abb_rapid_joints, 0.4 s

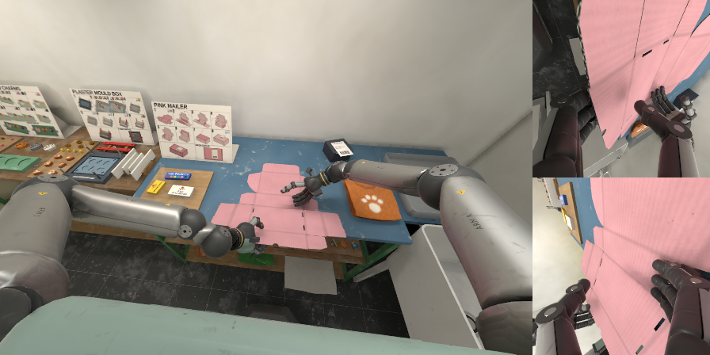R joints 79 22 -128 54 -5 57 -125, 604 -53 878, -20 78 -59, 15 -57 -81, 90, tips 0 -55 145, 23 52 147, 0 52 147, -23 52 147. L joints 67 49 -111 133 -22 -52 -52, 400 60 904, 46 -39 -79, 86 -1 51, 37, tips 0 28 145, 23 -26 147, 0 -27 146, -23 -28 147. Torso joints 814. Base. Head 6 49. Camera 131 9 1538, 65 7 -76, 10 -99 0
T_ROB_R: MoveAbsJ [78.6,21.9,-128.3,54.0,-5.2,57.1,-125.4], vmax, fine, tool0;
T_ROB_R: g_MoveTo 89.9;
T_ROB_R: Set_thumb [0.0,-55.4,144.9];
T_ROB_R: Set_index [23.0,52.4,147.0];
T_ROB_R: Set_middle [0.0,52.2,146.9];
T_ROB_R: Set_ring [-23.0,52.0,146.8];
T_ROB_L: MoveAbsJ [67.5,49.3,-110.9,133.3,-21.8,-52.1,-52.2], vmax, fine, tool0;
T_ROB_L: g_MoveTo 37.1;
T_ROB_L: Set_thumb [0.0,28.3,144.7];
T_ROB_L: Set_index [23.0,-26.4,146.7];
T_ROB_L: Set_middle [0.0,-26.5,146.3];
T_ROB_L: Set_ring [-23.0,-27.9,147.1];
Set_torso [814.4];
Set_base [0.0,0.0,0.0];
Set_head [6.0,48.9];

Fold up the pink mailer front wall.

T_ROB_R: MoveAbsJ [77.7,21.6,-127.9,53.0,-4.8,57.5,-125.5], vmax, fine, tool0;
T_ROB_R: g_MoveTo 97.8;
T_ROB_R: Set_thumb [0.0,-55.4,144.3];
T_ROB_R: Set_index [23.0,60.0,146.1];
T_ROB_R: Set_middle [0.0,59.5,146.8];
T_ROB_R: Set_ring [-23.0,60.4,146.4];
T_ROB_L: MoveAbsJ [86.7,44.0,-103.6,126.3,-53.0,-20.0,-19.6], vmax, fine, tool0;
T_ROB_L: g_MoveTo 37.3;
T_ROB_L: Set_thumb [0.0,27.7,144.6];
T_ROB_L: Set_index [23.0,-26.0,146.8];
T_ROB_L: Set_middle [0.0,-26.2,146.4];
T_ROB_L: Set_ring [-23.0,-25.1,146.2];
Set_head [6.1,48.9];
